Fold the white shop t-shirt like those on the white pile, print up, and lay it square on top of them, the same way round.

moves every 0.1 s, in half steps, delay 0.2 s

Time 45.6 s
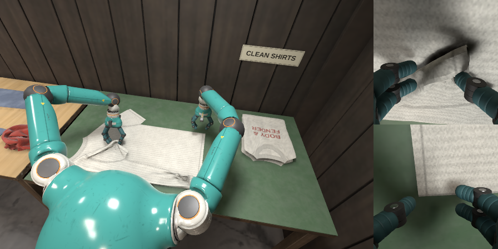C543 R530693449499600499401499514044t500469645i512530647m488530647e550627377 L411706425495593464599500486043t500531645i512470647m488470646e362618404

L498496530
L499494536
L501490543
L501486548
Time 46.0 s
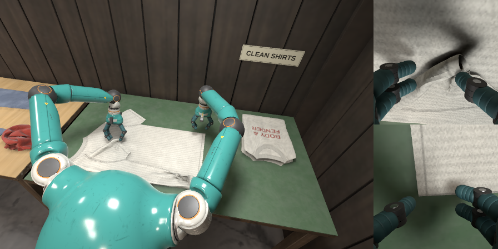C543 R530693449499600499401499514044t500469645i512530647m488530647e550627377 L411705432495593463599500486044t500531645i512470647m488470646e366620406

L503484549
L504482548503500500500
L505480546506500500500
L505478546508500499500e525494508
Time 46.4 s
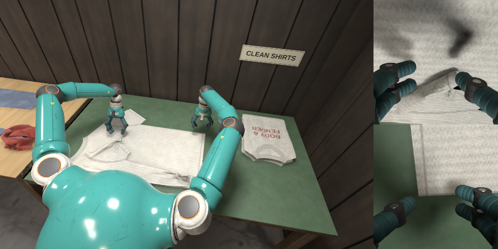C543 R530693449499600499401499514044t500469645i512530647m488530647e550627377 L412702443495593464599500486044t500531645i512470647m488470646e371621409

L505478546511500499500
L505476546511500499500
L505476546513500498500
L507474545514500499500
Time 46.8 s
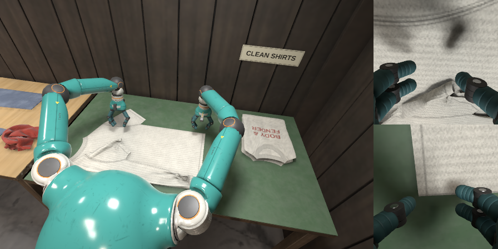C543 R530693449499600499401499514044t500469645i512530647m488530647e550627377 L413697453495595470599500486044t500531645i512470647m488470646e376620411

L506474542514500499500
L506474539514500499500
L507474538515500497500
L507478535513500498500
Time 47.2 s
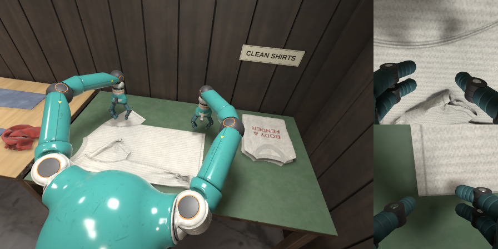C543 R530693449499600499401499514044t500469645i512530647m488530647e550627377 L414691463497598480599501486044t500531645i512470647m488470646e379619411

L503486521507500498500
L500496506503500500500
hold
hold
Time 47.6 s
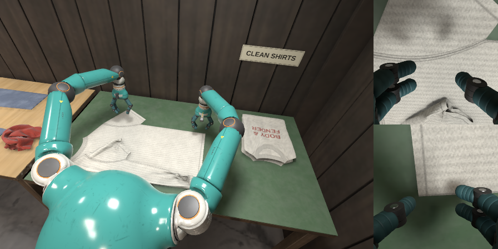C543 R530693449499600499401499514044t500469645i512530647m488530647e550627377 L415688468498599486599500486044t500531645i512470647m488470646e380619411

R500502500 L502504510503506500500
R499506502t500506499i500495499m500496499 L505510519504512498500t500495499i500504499m500504499
R497510503t500503500i500498500m500498500e493496502 L507514526505518497500t500498500i500502500m500502500
R497512503501500498500t500508498i500494499m500494499e494498500 L507514532508520496500t500493499i500505499m500505499
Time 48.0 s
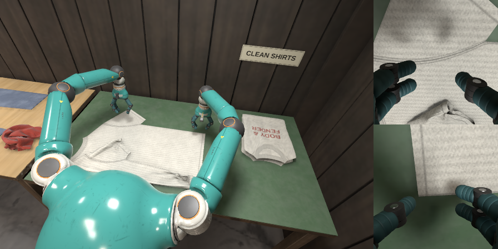C543 R530694449499600499401499514043t500469645i512529647m488530646e550627377 L415689470498599488598500482043t500530645i512470647m488471646e381620412

R497512503t500499500i500501500m500500501 L509514536510522495500t500501500i500500501m500500501
R497514503i500501500 L507518538508524496500
R498512506 L509518542510526495500
R496514505 L509520542510528495500
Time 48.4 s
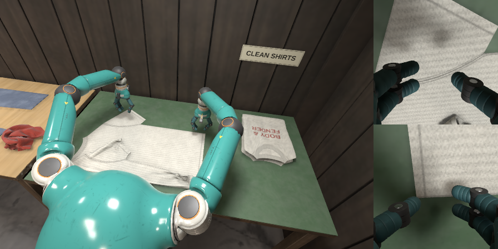C543 R530696449500600500401500514036t500474644i512526646m488527646e549628377 L417692476499600494595499468037t500527645i512473646m488473646e384623414

R497514503 L511518540511528496500
R499514504 L511516540511526496500
R499512504 L507516538510522495500
R497512503 L506516534508520496500
